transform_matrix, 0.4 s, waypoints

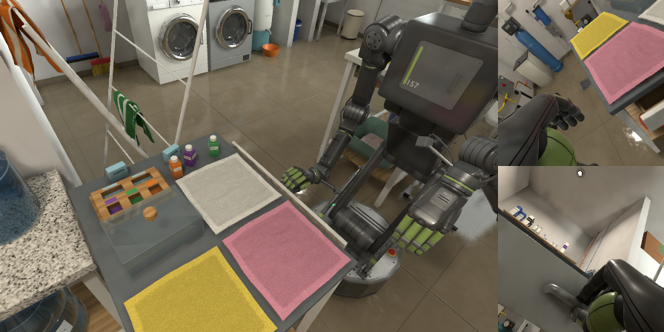R 446 -149 761, 96 1 -26, 26 1 96, 2, tips 15 37 123, 17 53 124, 5 54 125, -13 56 121, -28 53 109. L 452 205 965, 0 1 -100, -100 -1 0, 64, tips 15 -8 124, 21 -86 125, 4 -86 125, -12 -87 122, -27 -89 109. Base. Camera 982 231 1495, -48 -53 -70, -78 62 6
right matrix: -0.008 0.262 0.965 0.446 1.000 0.010 0.006 -0.149 -0.008 0.965 -0.262 0.761; gripper: 0.002; thumb: 0.015 0.037 0.123; index: 0.017 0.053 0.124; middle: 0.005 0.054 0.125; ring: -0.013 0.056 0.121; little: -0.028 0.053 0.109
left matrix: 0.009 -1.000 0.001 0.452 -1.000 -0.009 0.009 0.205 -0.009 -0.001 -1.000 0.965; gripper: 0.064; thumb: 0.015 -0.008 0.124; index: 0.021 -0.086 0.125; middle: 0.004 -0.086 0.125; ring: -0.012 -0.087 0.122; little: -0.027 -0.089 0.109
base: 0.000 0.000 0.000

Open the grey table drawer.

right matrix: -0.007 0.257 0.966 0.355 1.000 0.001 0.007 -0.149 0.001 0.966 -0.257 0.763; gripper: 0.000; thumb: 0.020 0.071 0.105; index: 0.020 0.036 0.116; middle: 0.005 0.046 0.120; ring: -0.012 0.052 0.119; little: -0.027 0.051 0.108
left matrix: 0.009 -1.000 0.002 0.451 -1.000 -0.009 0.011 0.205 -0.011 -0.002 -1.000 0.965; gripper: 0.063; thumb: 0.015 -0.007 0.125; ring: -0.012 -0.086 0.122; little: -0.028 -0.090 0.109
